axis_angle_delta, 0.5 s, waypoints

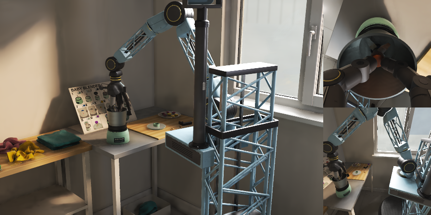R 601 292 178, 0 0 -100, 62 -78 0, 5, tips 0 -12 175, 30 101 173, 0 16 178, -30 101 174. Base. Camera -1301 1128 776, 83 -49 -27, -51 -86 0

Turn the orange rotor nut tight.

position: 0.0 -0.3 -0.6; rotation: -0.01 0.00 -1.00 42.7; gripper: 0.0; thumb: 0.0 2.2 -1.1; index: 0.0 -0.4 0.2; middle: 0.0 -3.5 -1.9; ring: 0.0 -0.6 0.2
base: 0.0 0.0 0.0
